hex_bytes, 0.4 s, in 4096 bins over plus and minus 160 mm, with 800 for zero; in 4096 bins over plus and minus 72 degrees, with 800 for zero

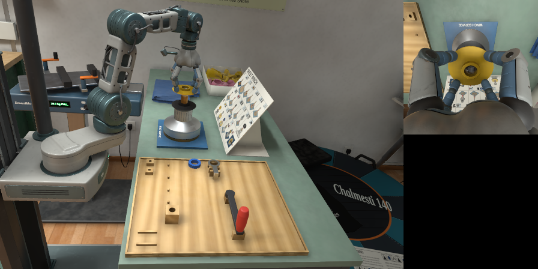R -21 467 1207, 0 100 0, 64 0 77, 83, tips 0 -50 157, 50 0 158, 0 51 158, -51 0 157. Base. Camera 1550, 5 50 87, 99 -10 0

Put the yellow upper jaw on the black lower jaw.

80180492380080080093D800800800800800800800800800800800800800800800
